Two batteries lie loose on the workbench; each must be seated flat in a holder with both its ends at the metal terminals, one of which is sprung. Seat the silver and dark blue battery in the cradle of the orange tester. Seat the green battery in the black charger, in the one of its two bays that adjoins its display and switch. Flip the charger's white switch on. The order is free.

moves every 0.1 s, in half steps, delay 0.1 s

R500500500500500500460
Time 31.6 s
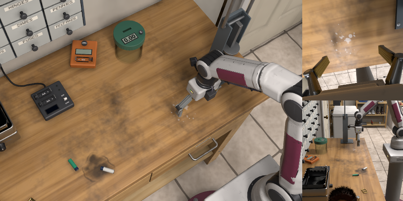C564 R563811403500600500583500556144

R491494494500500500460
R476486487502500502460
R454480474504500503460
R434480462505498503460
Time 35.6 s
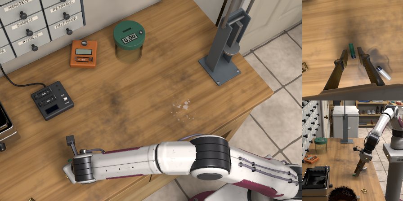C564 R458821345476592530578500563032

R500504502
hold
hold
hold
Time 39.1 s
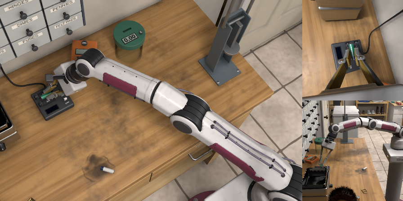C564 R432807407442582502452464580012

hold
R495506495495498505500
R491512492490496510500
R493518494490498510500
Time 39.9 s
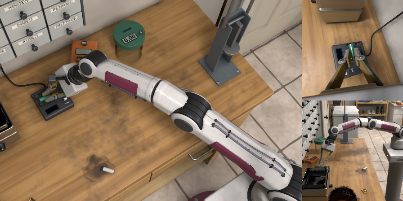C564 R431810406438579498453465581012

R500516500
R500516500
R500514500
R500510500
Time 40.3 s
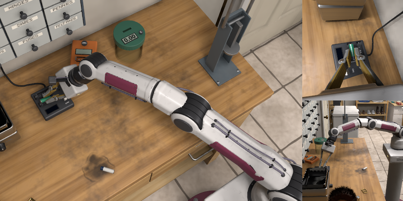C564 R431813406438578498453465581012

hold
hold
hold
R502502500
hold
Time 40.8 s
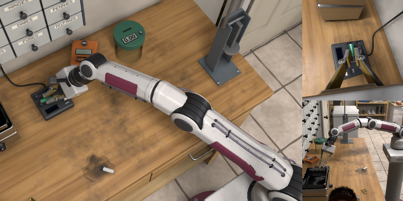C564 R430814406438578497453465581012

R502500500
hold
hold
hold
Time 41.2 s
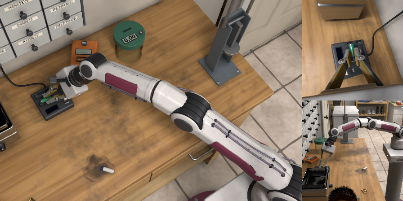C564 R431814406438579498453465581012

R500500500500500500510
R500500500500500500508
hold
hold
hold
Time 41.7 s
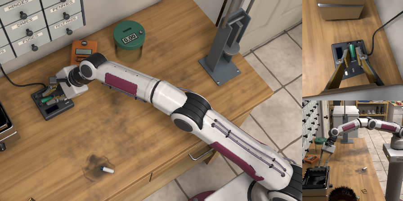C564 R431814406438579498453465581022

R503492496
R503484495
R506476493
R506476493
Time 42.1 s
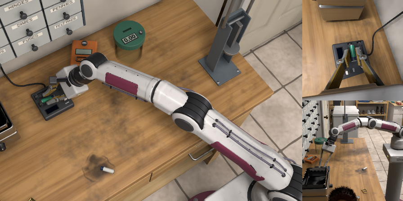C564 R431813405438579498453465581020

R506484493
hold
hold
R500500500
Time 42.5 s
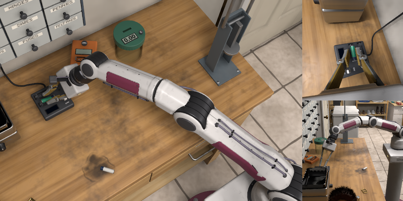C564 R432809404438578498453465581020

hold
R500500500500502500480
R494500501492512500500
R490500500482524498500
R485502501474534497500
R485502501474538499500
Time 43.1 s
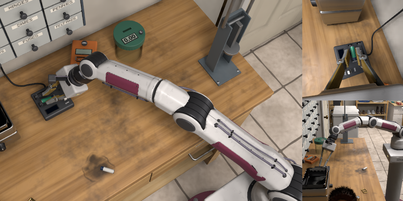C564 R431810404438579498458469585020

R485506501474538499500
R485506501474536499500
R490510500482526498500
R494514501
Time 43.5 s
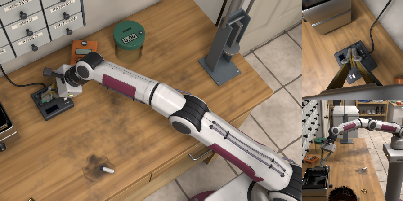C564 R428810405439579499479485597000

R498516502
R500518502
R500514502
R500516502
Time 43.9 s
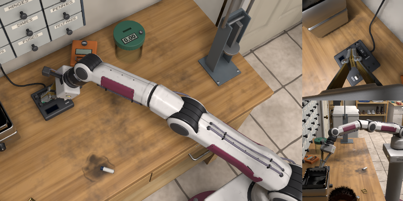C564 R428812405439579500485489598000

hold
R500504500
R500496498
R502484498
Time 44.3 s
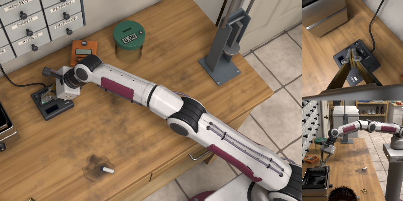C564 R428814405439579500485488598000

R500470498
R500460500
R500472500
R500486500
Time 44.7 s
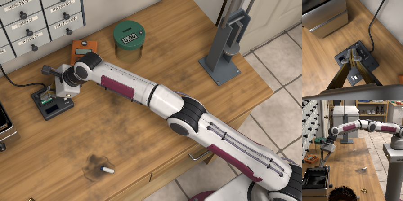C564 R428809405439579500485488598000

hold
hold
hold
R520500502499500496500
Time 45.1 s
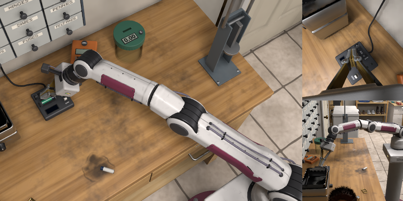C564 R428808405439579500485488598000

R542500506496500491500
R561500510494500489500
R571508512495502487500
R565512509495502487500
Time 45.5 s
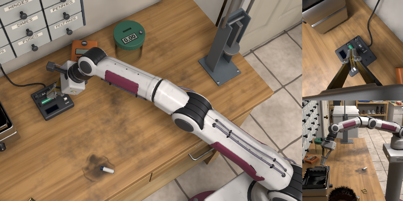C564 R433808406442582498484491598000

R554516507497500487500
R534520505498500491500
R516520503
R504520501
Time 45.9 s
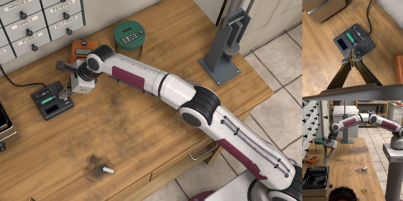C564 R444811407448585497484494599000

R500518500
R500514500
R500516500
R498516502
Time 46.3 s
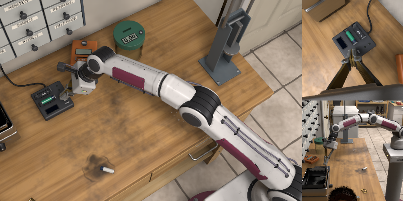C564 R444812407448585497484494599000

R497516505
R494516509
R494516511
R494516509
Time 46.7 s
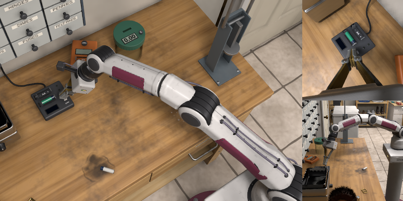C564 R443812408448585497485494599000

R494514509
R497508505
R498498502
R500486498500500500500
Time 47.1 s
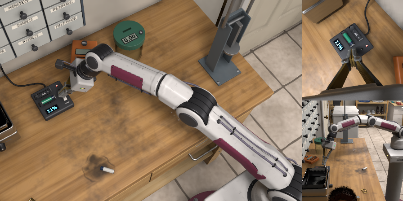C564 R442812410448585497485495599000

R500484500
R500486500
hold
hold
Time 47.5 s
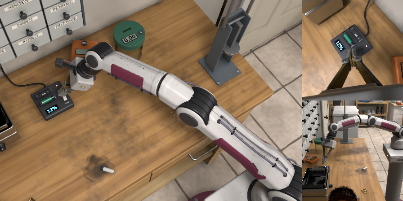C564 R442810410448585497485494599000

hold
R511492486500502500532
R522486470500504500500
R534482452500508500500
R543486441498508500500
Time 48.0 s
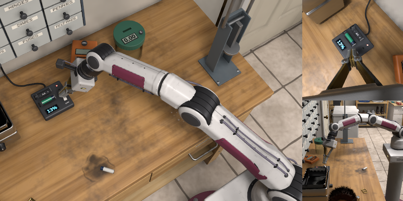C564 R443810409448585497485495599000

R550488433498510498500
R558492424498512498500
R565494413498516498500
R572496407496518497500
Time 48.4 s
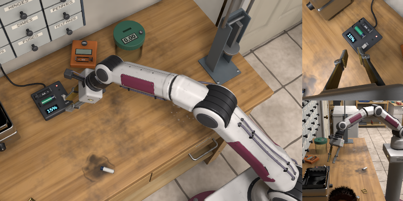C564 R452807396448585500492495600032

R576498399496520497500
R578502396496522497500
R579504392496522499500
R579508392496522499500
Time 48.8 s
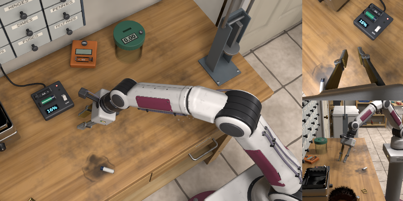C564 R463806381448585504502497600032

R578510396496520499500
R570512406498518500500
R562514417498516500500
R554516425498514500500
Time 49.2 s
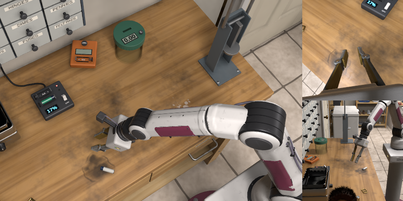C564 R479808360448585511517498598032

R548516434496510499500
R543518441498508500500
R537520450498508500500
R532524455
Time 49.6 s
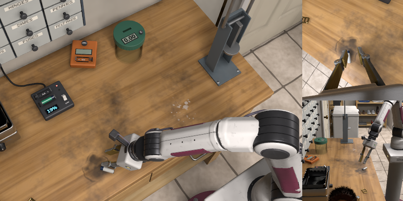C564 R488811348449585513524499597032

R523522468498506500500
R514514480
hold
hold
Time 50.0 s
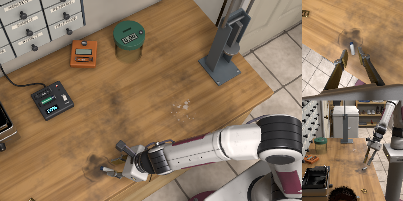C564 R492814342450585515528500596032

R500502498
hold
hold
hold
R491514502
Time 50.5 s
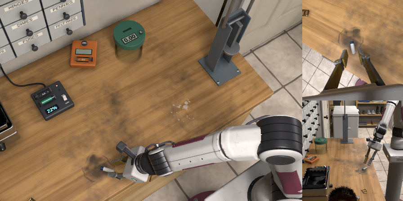C564 R492814341450585515528500596032

R485528505500498500500
R480534506
R483530505
R487522503
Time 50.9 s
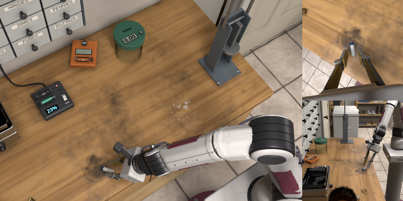C564 R490819342450585514527500596032

R491516504
hold
hold
R498500500
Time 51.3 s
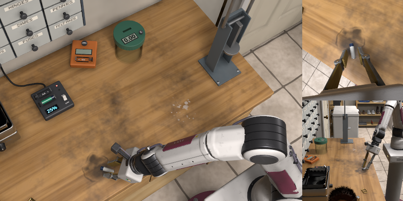C564 R488822342450585514527500596032

hold
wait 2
R500500500500500500476
hold
hold
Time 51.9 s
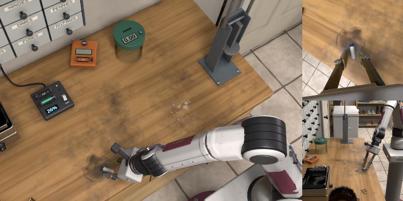C564 R488822342450585514527500596032

hold
hold
hold
R500496500
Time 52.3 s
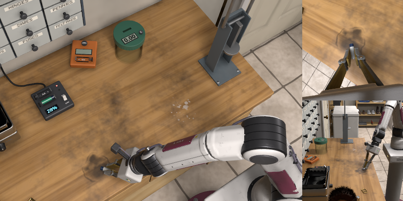C564 R488822342450585514527500596012

R500482500500500500495
R500468502
R498456508502500500500
R494452521502498498500
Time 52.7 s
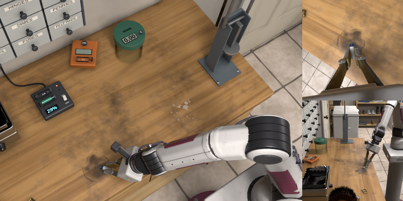C564 R488818343449585514527500596012

R491448535504498499500
R485452556505496497500
R477456581507494497500
R471464602509492498500
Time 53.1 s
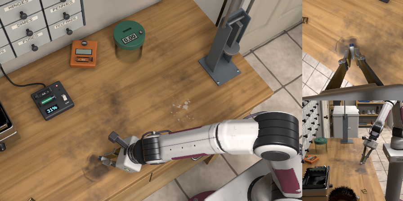C564 R487810348450585515526498597012

R468470616511492498500
R465478623511490496500
R466484628513490497500
R466488628513490497500
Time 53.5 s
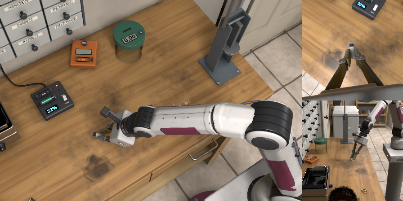C564 R481804370451586517520492598012

R466490628513490497500
R464492627513490495500
R464496627515490495500
R464498627515490497500
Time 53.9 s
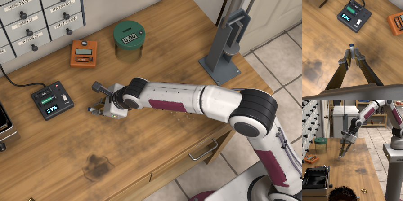C564 R475803390453586520514485598012

R466500628513490497500
R466502628513490497500
R464504627513490497500
R465506623513490497500
